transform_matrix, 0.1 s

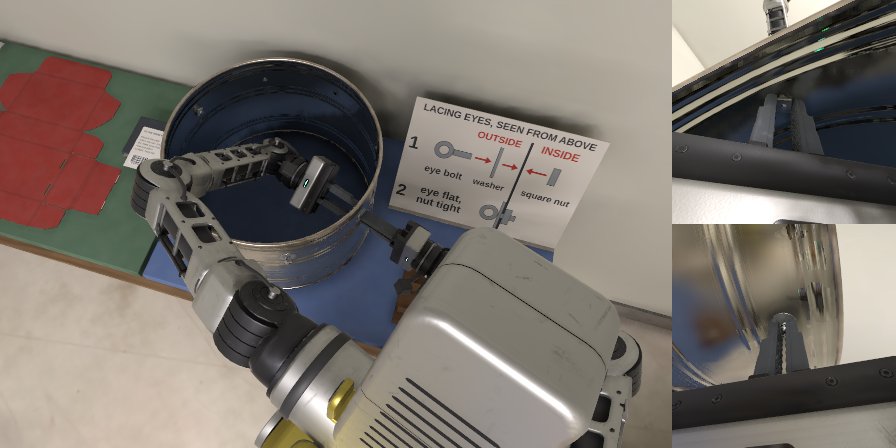R 360 258 205, -6 100 1, 1 -1 100, 6. L 357 291 206, 6 -100 0, -80 -5 -60, 17. Base. Camera -7 46 1117, 32 25 -91, 64 -77 1
right matrix: -0.998 0.013 -0.060 0.360 -0.060 -0.007 0.998 0.258 0.013 1.000 0.008 0.205; gripper: 0.006
left matrix: -0.602 -0.796 0.059 0.357 -0.037 -0.046 -0.998 0.291 0.797 -0.604 -0.002 0.206; gripper: 0.017
base: 0.000 0.000 0.000

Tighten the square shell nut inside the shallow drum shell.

right matrix: -0.998 0.008 -0.064 0.359 -0.064 -0.003 0.998 0.258 0.008 1.000 0.004 0.204; gripper: 0.000
left matrix: -0.613 -0.787 0.061 0.358 -0.038 -0.047 -0.998 0.290 0.789 -0.615 -0.001 0.206; gripper: 0.000
